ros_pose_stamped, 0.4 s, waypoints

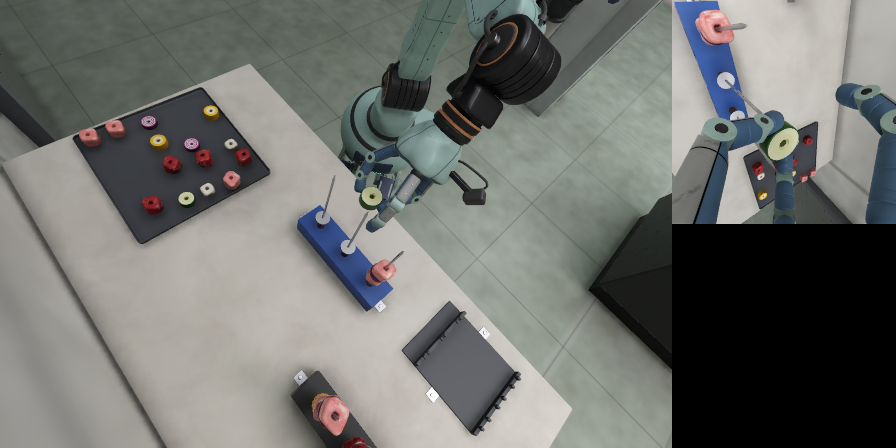R 501 9 315, 46 -28 -84, 30 -84 45, 57, tips 0 -9 145, 50 29 147, -37 22 148. Base. Camera 773 -45 743, -44 0 -90, -32 93 16
pose: {position: {x: 0.5014, y: 0.0092, z: 0.3146}, orientation: {x: 0.938, y: 0.201, z: 0.205, w: 0.196}}
gripper: {position: 0.0572}
thumb: {thumb_x: 0.0000, thumb_y: -0.0088, thumb_z: 0.1449}
index: {index_x: 0.0500, index_y: 0.0289, index_z: 0.1468}
middle: {middle_x: -0.0371, middle_y: 0.0221, middle_z: 0.1476}
base: {forward: 0.0000, left: 0.0000, turn_left: 0.000}

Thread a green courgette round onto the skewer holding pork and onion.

pose: {position: {x: 0.5499, y: 0.0892, z: 0.2936}, orientation: {x: 0.933, y: 0.200, z: 0.223, w: 0.198}}
gripper: {position: 0.0424}
thumb: {thumb_x: 0.0000, thumb_y: -0.0066, thumb_z: 0.1442}
index: {index_x: 0.0502, index_y: 0.0291, index_z: 0.1468}
middle: {middle_x: -0.0305, middle_y: 0.0174, middle_z: 0.1468}
base: {forward: 0.0001, left: 0.0002, turn_left: 0.000}
